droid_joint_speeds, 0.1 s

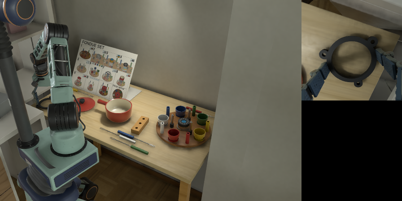R joints -54 47 23 90 -23 47 41, 215 519 21, 0 1 -100, -71 70 0, 107. Torso joints 275. Base. Camera -423 -888 997, 61 57 -56, 69 -72 1

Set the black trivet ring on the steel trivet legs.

[0.27, -0.45, 0.06, 0.35, 0.14, 0.08, -0.07, 0.29, 0.000, 0.000, 0.000, 0.00]
